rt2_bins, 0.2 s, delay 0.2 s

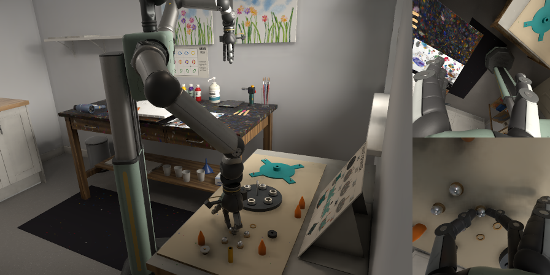R 339 -511 828, -2 3 -100, -39 92 4, 17, tips 0 -18 145, 23 100 132, 0 16 146, -23 103 129. L 426 387 1311, 0 0 -100, 0 -100 0, 126, tips 0 76 145, 23 -74 147, 0 -74 147, -23 -74 147. Base. Camera 267 -1434 1491, 0 94 -33, 100 -2 -5

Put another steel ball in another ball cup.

0 130 131 140 128 128 128 255 128 131 127 128 123 132 128 124 127 128 126 130 128 128 128 128 128 128 0 128 128 128 128 128 128 128 128 128 128 128 128 128 128 128
